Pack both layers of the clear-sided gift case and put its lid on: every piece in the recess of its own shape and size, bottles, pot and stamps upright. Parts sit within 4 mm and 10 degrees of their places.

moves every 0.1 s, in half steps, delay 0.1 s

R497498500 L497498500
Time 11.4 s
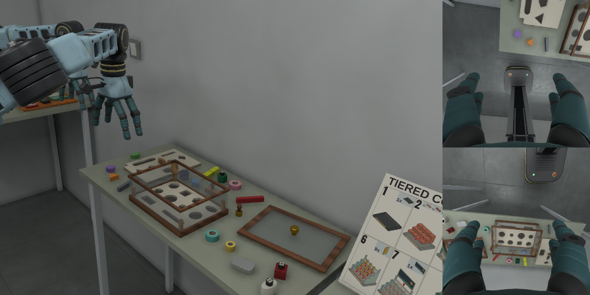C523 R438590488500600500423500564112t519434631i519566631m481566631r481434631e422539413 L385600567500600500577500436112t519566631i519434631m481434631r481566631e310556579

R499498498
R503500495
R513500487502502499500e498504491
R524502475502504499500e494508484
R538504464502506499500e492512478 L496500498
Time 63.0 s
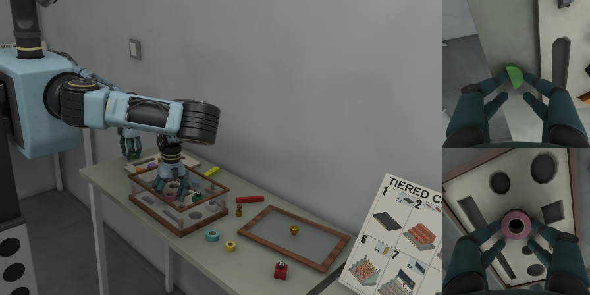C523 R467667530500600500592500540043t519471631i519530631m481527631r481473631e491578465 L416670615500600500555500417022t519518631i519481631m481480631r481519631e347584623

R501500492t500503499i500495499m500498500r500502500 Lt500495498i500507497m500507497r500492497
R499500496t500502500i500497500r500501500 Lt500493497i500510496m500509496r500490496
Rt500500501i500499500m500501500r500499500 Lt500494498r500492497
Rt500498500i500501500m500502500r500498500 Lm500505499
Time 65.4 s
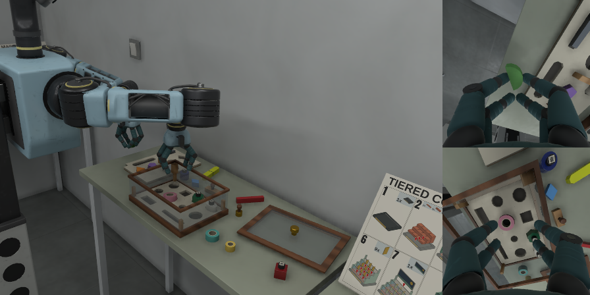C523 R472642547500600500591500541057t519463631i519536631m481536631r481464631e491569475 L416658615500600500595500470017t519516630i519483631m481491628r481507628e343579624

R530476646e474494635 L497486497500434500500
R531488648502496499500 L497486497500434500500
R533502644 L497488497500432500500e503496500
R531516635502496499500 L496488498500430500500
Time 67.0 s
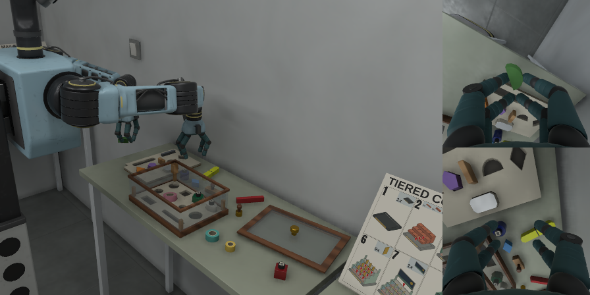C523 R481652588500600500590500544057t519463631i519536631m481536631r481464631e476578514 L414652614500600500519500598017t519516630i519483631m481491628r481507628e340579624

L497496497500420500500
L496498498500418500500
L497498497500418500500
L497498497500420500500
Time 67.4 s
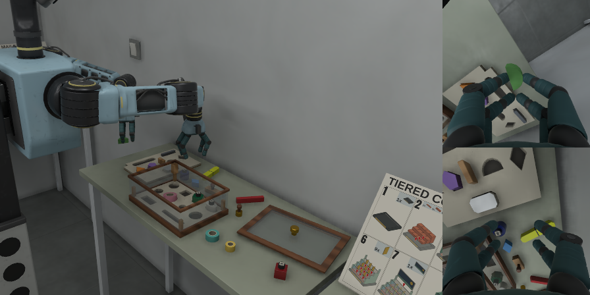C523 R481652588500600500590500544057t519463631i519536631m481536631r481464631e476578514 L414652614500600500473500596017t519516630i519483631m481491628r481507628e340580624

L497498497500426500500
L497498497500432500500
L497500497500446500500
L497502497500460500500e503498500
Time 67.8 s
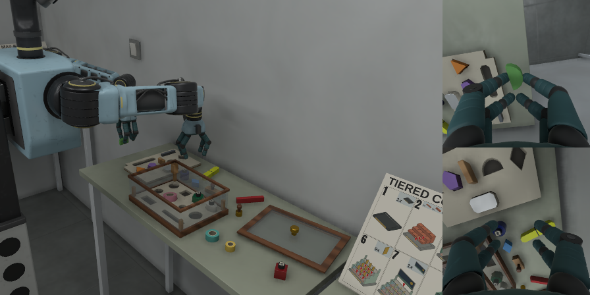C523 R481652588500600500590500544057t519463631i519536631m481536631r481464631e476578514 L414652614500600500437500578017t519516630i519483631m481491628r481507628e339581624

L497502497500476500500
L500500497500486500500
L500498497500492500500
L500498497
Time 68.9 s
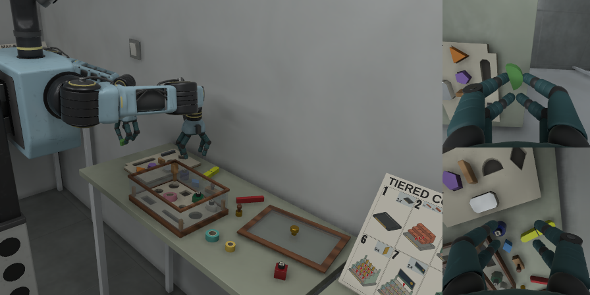C523 R481652588500600500590500544057t519463631i519536631m481536631r481464631e476578514 L414652614500600500428500570017t519516630i519483631m481491628r481507628e339580624

hold
R499498496
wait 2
B501499499
B505492490
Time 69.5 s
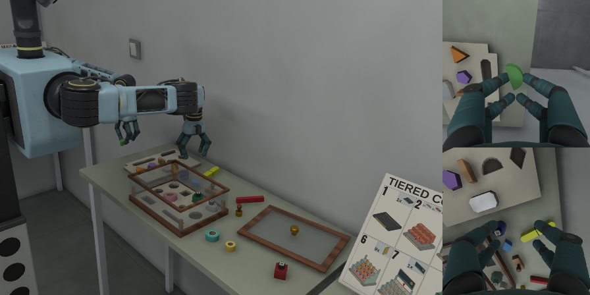C523 R481652588500600500590500544057t519463631i519536631m481536631r481464631e476578513 L414652614500600500428500570017t519516630i519483631m481491628r481507628e340580624

B512480473
B521466455
B527456443
B529452437
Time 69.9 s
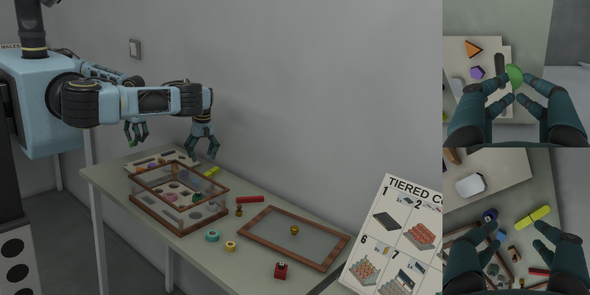C523 R498652575501600500593499536057t519463631i519536631m481536631r481464631e491578497 L434652607501600499435501576017t519516630i519483631m481491628r481507628e368580623

B527454439
B523462449
B516474466
B507489485
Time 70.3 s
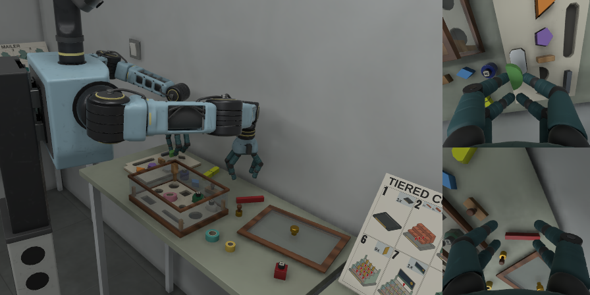C523 R531653546500600500598500521057t519463631i519536631m481536631r481464631e507578474 L472652588499600500448500585017t519516630i519483631m481491628r481507628e403580617

hold
hold
hold
L505500496
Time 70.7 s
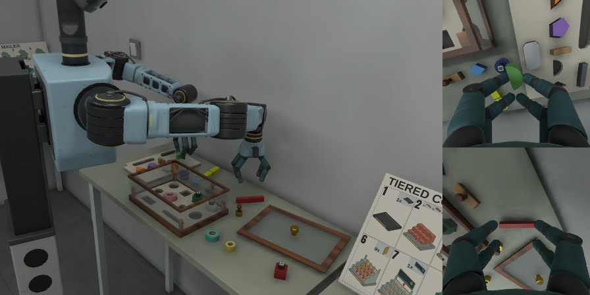C523 R530652545500600500598500520057t519463631i519536631m481536631r481464631e507578474 L472652588500600499449501586017t519516630i519483631m481491628r481507628e404580616

hold
hold
hold
hold
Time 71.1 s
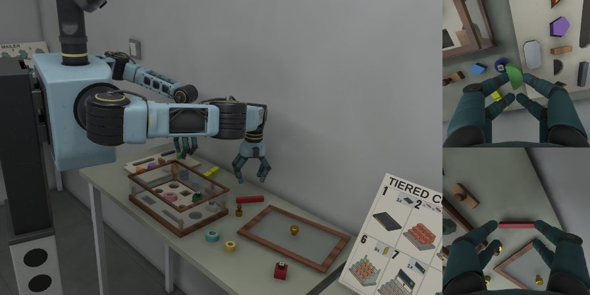C523 R532652544500600500598500519057t519463631i519536631m481536631r481464631e507578474 L474652587500600500449500586017t519516630i519483631m481491628r481507628e404580616

hold
hold
hold
R500502497t500494500i500506500m500506501r500493500 L492494512
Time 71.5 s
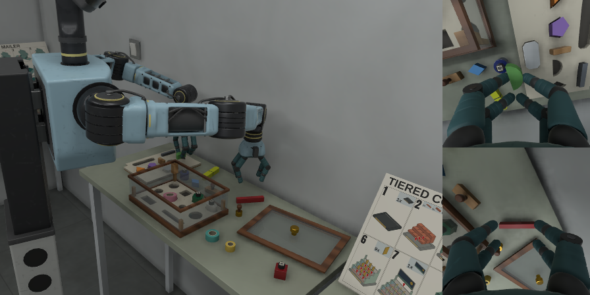C523 R531652544500600500598500519057t519463631i519536631m481536631r481464631e507578474 L473652587500600500449500586017t519516630i519483631m481491628r481507628e404580616

R499506498t500482500i500518500m500518501r500481500 L483490527500502500500
R499508498t500477500i500525500m500525500r500474500 L471492550500504500500
R497510500t500481499r500480499 L464500566500506500500
R499510498 L457516580502506499500
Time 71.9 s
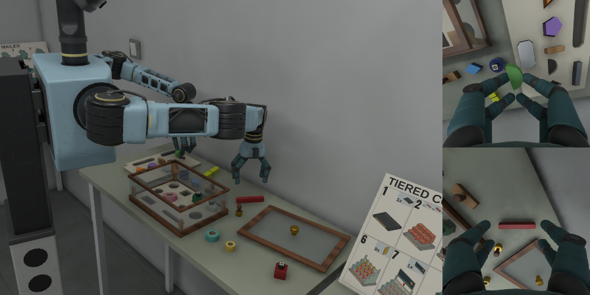C523 R532653544500600500598500519095t519444632i519555632m481555632r481445632e507579474 L471651593500600499450501587017t519516630i519483631m481491628r481507628e398579617

R499512498 L453530585503508500500
R499512498 L457546577
R497512497 L465554562501506502500
R497512497 L478552539
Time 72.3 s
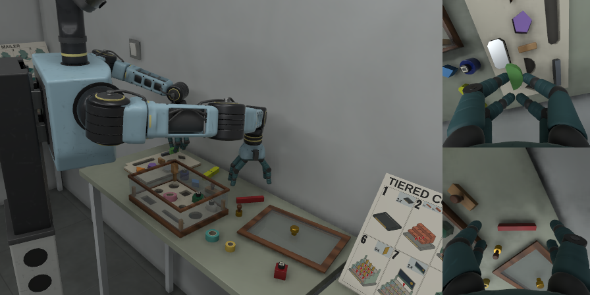C523 R532655545500600500598500519108t519437631i519562632m481562631r481438631e506580475 L464657606500600500453500588017t519516630i519483631m481491628r481507628e390580618

R499512496 L488544520
R500512497 L494530508
R500512497 L497518503
R499512496
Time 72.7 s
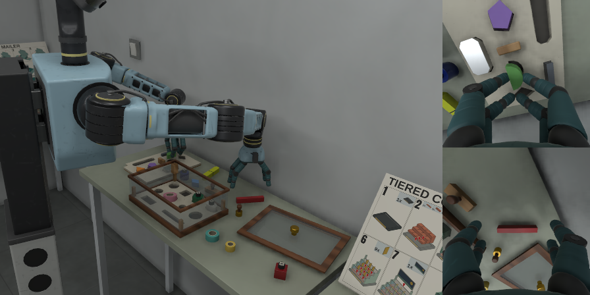C523 R532658545500600500598500519109t519437631i519562632m481562631r481438631e506581475 L461664610500600500454500589017t519516630i519483631m481491628r481507628e390582618

R497512497
R497510497
hold
hold
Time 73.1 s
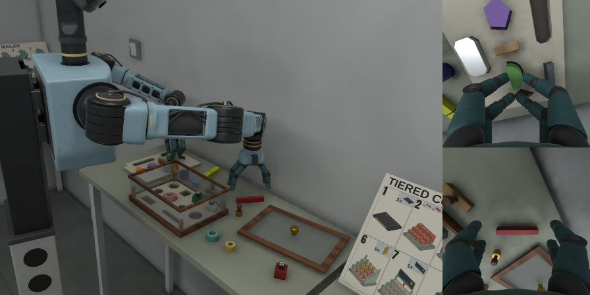C523 R531660545500600500598500519109t519437631i519562632m481562631r481438631e505582476 L461665611500600500454500589017t519516630i519483631m481491628r481507628e390582618

hold
hold
R503510497 L499502496
R504522499 L500506497
R504534499 L500510497
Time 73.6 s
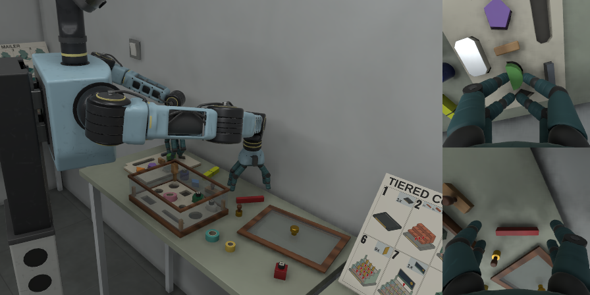C523 R532661545500600500598500519109t519437631i519562632m481562631r481438631e505583476 L461665610500600500454500589017t519516630i519483631m481491628r481507628e390582618

R502540499 L499512498
R499538496 L499512498
R497534497t500506500i500495500m500495500r500505500 L499510498
R497526497i500491500 L500508497
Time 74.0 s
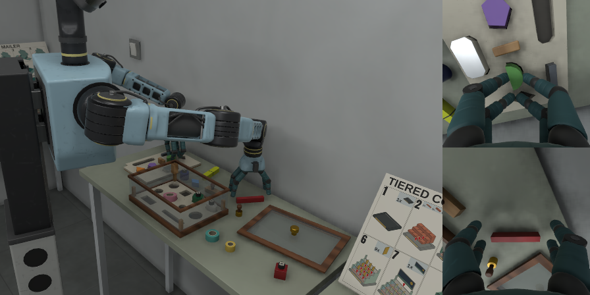C523 R532667545500600500598500519108t519438631i519562632m481562631r481438631e503587479 L461667611500600500454500589017t519516630i519483631m481491628r481507628e391583618

R497518497t500505500i500496500r500505500 L500506497t500496499i500507498
Rt500505500i500497499m500496500r500505500 Lt500499500i500502499
Ri500498499m500496500r500504500 L497500497t500501500i500499500m500499500r500501500
Rt500503501i500497501m500497501r500504501 Lt500503500i500497500m500497500r500503500
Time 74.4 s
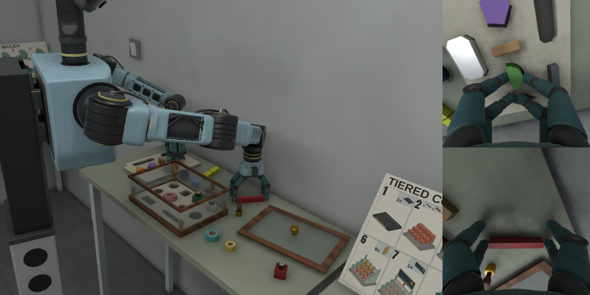C523 R532670545500600500598500519094t519445631i519555631m481556631r481445631e502588479 L462668611500600500454500589018t519517631i519482631m481491628r481507628e391584618

Rt500505501i500492501m500491501r500509501 Lt500503500i500497500m500496500r500504500
Rt500506501i500490502m500489502r500511502 L499498498
Rt500506500i500491501m500489501r500511501 Lm500494502r500508502
Rt500497500i500504499m500498500r500501500 Lt500501500m500493502r500509502
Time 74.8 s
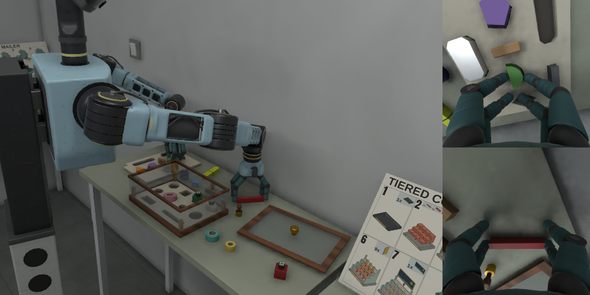C523 R532670545500600500598500519080t519451632i519547633m481554632r481446631e502588479 L461668610500600500454500589024t519520631i519480631m481487628r481511628e391584618

Rt500495499m500498499 Lt500504500i500497500m500491502r500511502
Lm500493502r500508502
Rm500497500r500502500 L500496497m500495501
Lr500503501
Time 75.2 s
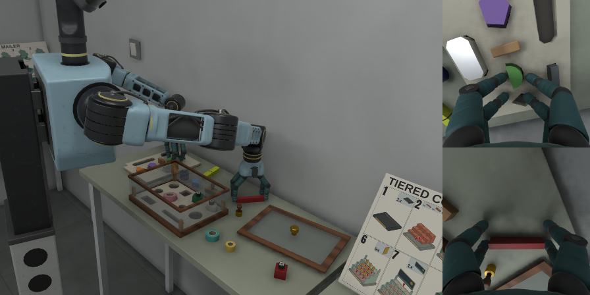C523 R532670545500600500598500519088t519447631i519552632m481555630r481445631e502588479 L461668611500600500454500589030t519523631i519477631m481478631r481522630e391584618

Rm500496501r500503500 Li500499500m500498500
L497494497
Rr500504500 L497490497
R499494496m500496501 L501476494
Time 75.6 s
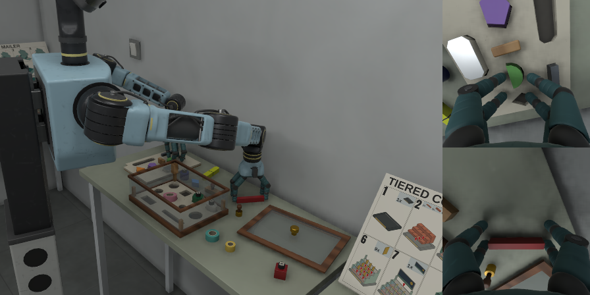C523 R532670545500600500598500519089t519447631i519552631m481554631r481445631e502588479 L461668610500600500454500589032t519524631i519476631m481476631r481524631e391583618

R499486496r500505501 L505464488498502504500
R499472496m500495501 L513456471495506509500
R500458497 L523454455493512516500m500501500r500499500e551490497
R500440497r500505501 L533458436489516525500t500497500i500506499m500506499r500494499e578492491
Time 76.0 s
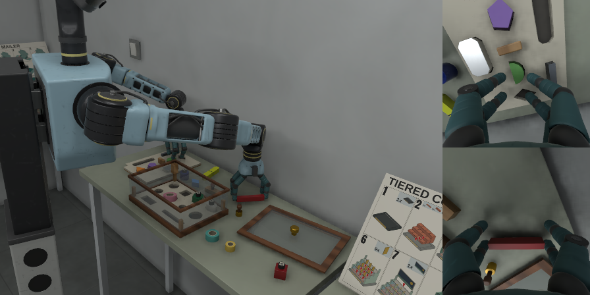C523 R532668545500600500598500519089t519447631i519552631m481555631r481445631e504586478 L463663608497600499456500590032t519524631i519476631m481476631r481524631e393582618

R497426497m500494501 L543462420487520531500t500501500i500500501m500501500r500499500
R487410490500506500500r500506501 L552470406485524538500t500500501r500501500
R472400479500514500500 L556478395485526541500i500498500
R444400460500528500500m500494501 L556486397487526541500
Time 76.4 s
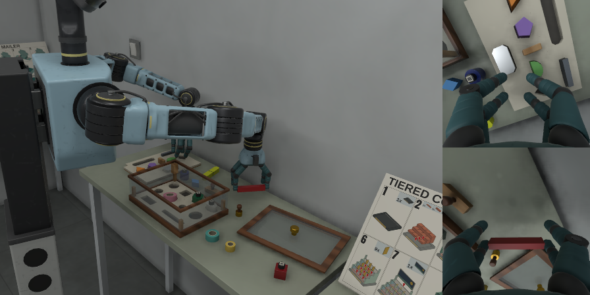C523 R531656545500600500598499518089t519447631i519552631m481554631r481446631e507578473 L469657595478597492467500594031t519524631i519477631m481478631r481522631e412582613

R417408446501542502500m500493501 L549494405491524536500
R393424433500552503500r500507502 L536504427494518528500
R379440426500560503500 L524510447495512519500
R373458421497562503500m500493501e510460430 L513512469497508513500
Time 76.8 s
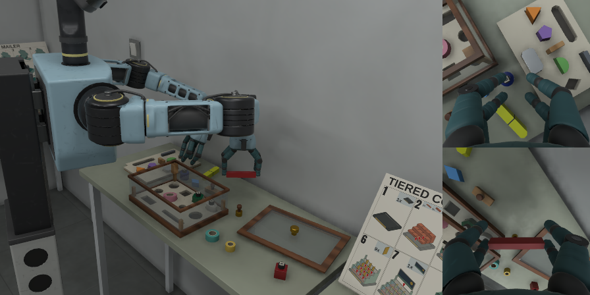C523 R518641536501600501600499495089t519447631i519552631m481554631r481446631e512569459 L477656581458590491479500598031t519523632i519477631m481477631r481523631e429585603

R369472419497566503500e506470438 L507508484
R366486419497566503500m500492501r500508501e504482445 L502504493
R366498419498566504500e501490458
R367516420500566503500
